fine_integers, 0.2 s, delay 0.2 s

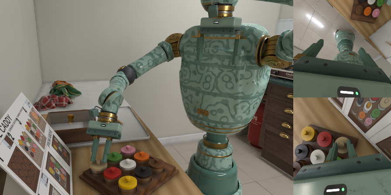R 651 -75 891, 50 33 -80, 56 -83 1, 28. L 358 152 1222, -1 -1 -100, 0 -100 1, 110. Base. Camera 1019 510 1296, -68 -68 -27, -71 70 2
65090,-7539,89068,-26982,-8311,-8995,2819,35760,15190,122202,31311,41,-82,11000,0,0,0

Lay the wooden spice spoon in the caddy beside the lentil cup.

62396,-10412,93011,-27858,-7426,-8391,2819,35738,15161,122201,31315,40,-80,11000,-7,-16,1
